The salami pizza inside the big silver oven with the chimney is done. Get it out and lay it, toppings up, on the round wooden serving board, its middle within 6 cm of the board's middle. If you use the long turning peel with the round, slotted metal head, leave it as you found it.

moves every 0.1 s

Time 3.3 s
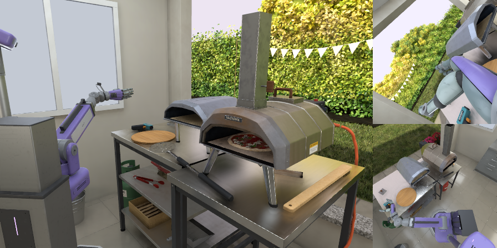C513 R389540689534486593594500466093t515490622i521603619m504605623r487605619l472601598e344562630

R501499499
R505493495501500498500t500504500i500497501m500496500r500496500l500498501
R511483489503500495500t500507500i500494502m500493500r500493500l500495503
R519471484504499492500t500510500i500491503m500490500r500490500l500493504
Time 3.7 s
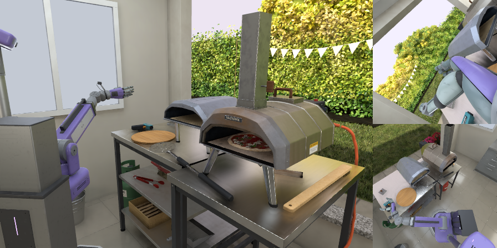C513 R392535686533482593594496466089t515495622i521599620m504600623r488600620l472598600e346561629

R524462481505499489500t500510500i500490503m500489500r500490500l500494503
R525458479505500486500t500511500i500489502m500489500r500490500l501493503
R525456477505500485500t500511500i500489501m500489500r500489500l501492503
R525457475503500483500t500510500i500489501m500489500r500489500l500491503
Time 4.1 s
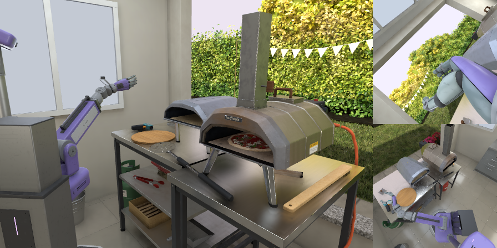C513 R401519679528472592592482466066t515507622i521587623m504588623r488588620l472590604e357554622

R524459473502500482500t500507500i500494500m500490500r500490500l500490503
R522461472500501482500t500506500i500495500m500495500r500496500l500497501
R520465472498501482500t500505500m500497500r500497500l500498501
R518471473496501482500t500499500m500498500l500497501
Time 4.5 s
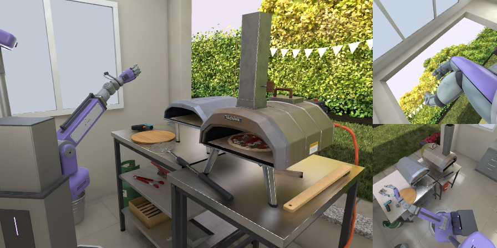C513 R411501666519467592582454467048t515516622i521579623m504579623r488580620l472583606e370548613

R517477474495502482500t501512498i500490500m500493499
R517483476493502483500t500498500i500498500m500499500
R517488478491502484500t500501500m500501500
R517492479489502485500i500504500
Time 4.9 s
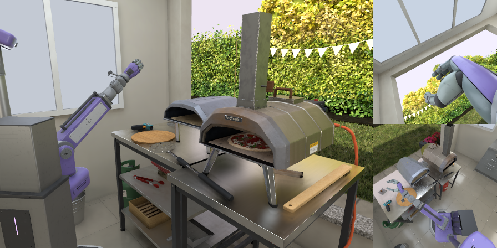C513 R418495656514475596567431472044t515518622i521576623m504577623r488579620l472579607e382545602

R517498480487503487500
R518504480486503488500
R519509480485503490500
R521514480484503491500
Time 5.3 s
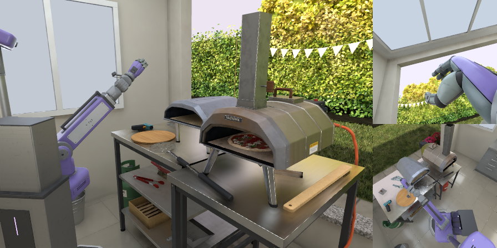C513 R426498648515494599553416487044t515518622i521577623m504577623r488579620l472579607e391542591

R522519481483504493500
R525522480483504495500
R527523480482504496500
R531524478481504498500
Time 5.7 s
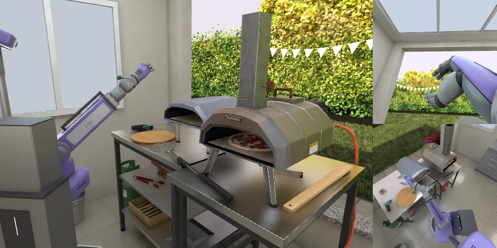C513 R438509639521518596546411507044t515518622i521577623m504577623r488579620l472579607e400542580

R534525477481504500500
R536526475482504501500
R535526474483504502500
R534526472483504503500
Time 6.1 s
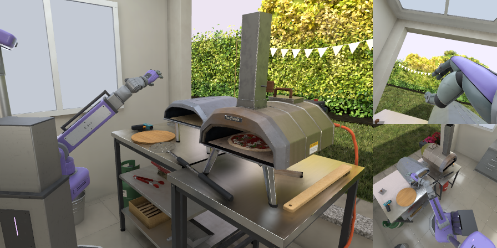C513 R451520629525540588548416525044t515518622i521577623m504577623r488579620l472579607e410540570

R533527470483504504500
R531527468484504506500
R530527467485504507500
R528526465486504507500
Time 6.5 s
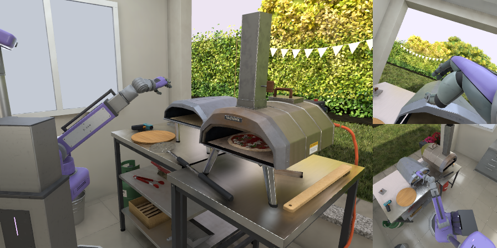C513 R465533615525561575556428540044t515518622i521577623m504577623r488579620l472579607e421538560

R527527464487504507500
R525527463487504508500
R524527462488504508500
R522527461489503509500
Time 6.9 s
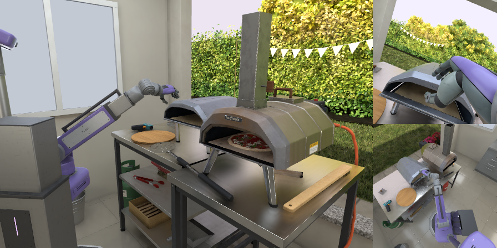C513 R478547596519577560567445549044t515518622i521577623m504577623r488579620l472579607e430538550

R520527460489503510500
R518528459489503510500
R517528459490503510500
R516529459491503510500
